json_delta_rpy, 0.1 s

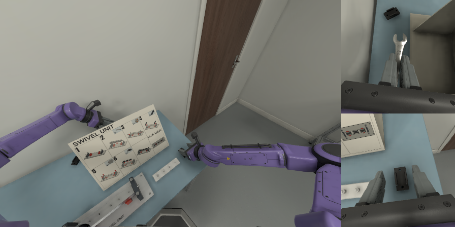R 458 -80 935, 53 43 -73, 63 -77 0, 54. L 567 362 1025, 33 -52 -79, -84 -54 0, 13. Base. Camera 131 1 1553, 71 1 -71, 1 -100 0

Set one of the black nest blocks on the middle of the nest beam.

{"left": {"position": {"x": -1.0, "y": 6.2, "z": -24.4}, "rotation": {"roll": -0.1, "pitch": 0.2, "yaw": -0.3}, "grip": 0.00}}
